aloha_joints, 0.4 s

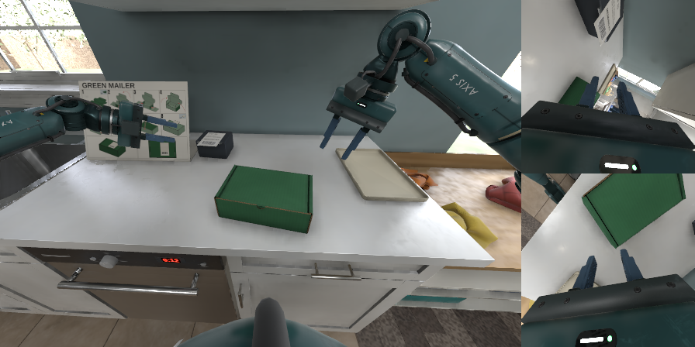R joints 93 38 -62 90 -81 107 -93, 484 -155 1102, 4 24 -97, 51 83 23, 44. L joints 100 64 -97 78 -29 52 30, 593 288 1086, 46 -79 -40, 30 -29 91, 34. Torso joints 358. Base. Head 2 37. Camera 116 4 1301, 80 3 -60, 4 -100 0
[1.742, 1.123, -1.700, 1.353, -0.505, 0.916, 0.524, 0.31, 1.617, 0.657, -1.081, 1.576, -1.413, 1.860, -1.620, 0.40, 0.358, 0.000, 0.000, 0.000, 0.041, 0.645]

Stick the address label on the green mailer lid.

[1.594, 1.081, -1.670, 1.335, -0.500, 0.605, 0.439, 0.31, 1.616, 0.658, -1.081, 1.578, -1.413, 1.860, -1.619, 0.40, 0.358, 0.000, 0.000, 0.000, 0.040, 0.645]
